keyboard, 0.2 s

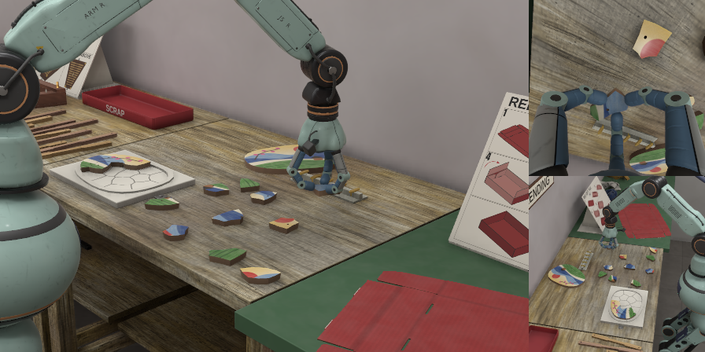R 116 600 1531, 1 100 0, -65 0 76, 28, tips 0 -24 132, 18 10 132, -19 11 133. Base. Camera 660, 0 35 94, 100 -1 0

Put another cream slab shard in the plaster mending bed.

> a50 w27 e14 x14
